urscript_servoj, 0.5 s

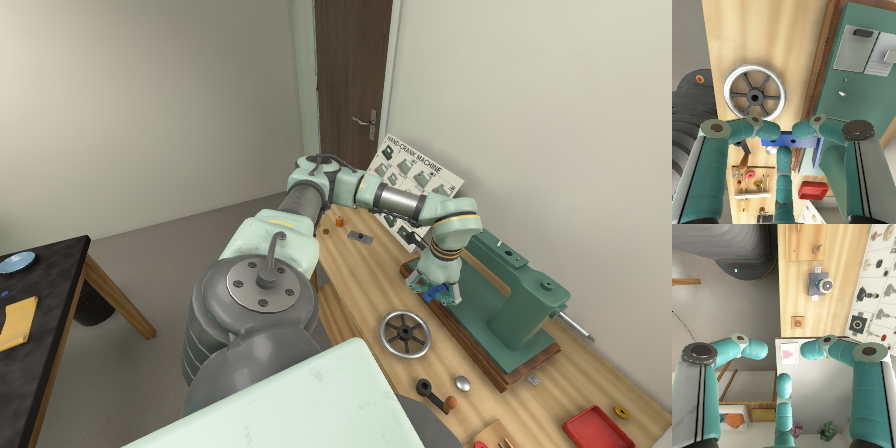R joints 146 74 -122 132 -105 120 -134, 304 -349 397, 0 0 -100, 86 -51 0, 40, tips 0 -28 133, 24 14 133, -24 14 133. L joints 66 62 -77 115 -139 103 58, 433 326 156, 6 1 -100, 79 61 5, 21, tips 0 18 132, 13 -5 131, -19 -11 133. Torso joints 463. Base. Head 65 41. Camera 61 76 708, 32 68 -65, 90 -43 0
servoj([2.5546, 1.2843, -2.1264, 2.3072, -1.8404, 2.0996, -2.3465]) # right
rq_move(183) # right
set_thumb([0.000, -0.028, 0.133]) # right
set_index([0.024, 0.014, 0.133]) # right
set_middle([-0.024, 0.014, 0.133]) # right
servoj([1.1532, 1.0786, -1.3465, 2.0084, -2.4292, 1.8062, 1.0134]) # left
rq_move(218) # left
set_thumb([0.000, 0.018, 0.132]) # left
set_index([0.013, -0.005, 0.131]) # left
set_middle([-0.019, -0.011, 0.133]) # left
set_torso([0.463])
set_base([0.000, 0.000, 0.0000])
set_head([1.1275, 0.7114])

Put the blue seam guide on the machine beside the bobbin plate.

set_middle([-0.025, 0.014, 0.132]) # right
servoj([1.0765, 1.0616, -1.2560, 1.9161, -2.4592, 1.8048, 1.3705]) # left
rq_move(244) # left
set_thumb([0.000, 0.016, 0.130]) # left
set_index([0.010, -0.009, 0.131]) # left
set_middle([-0.010, -0.004, 0.126]) # left
set_base([0.000, 0.000, 0.0001])
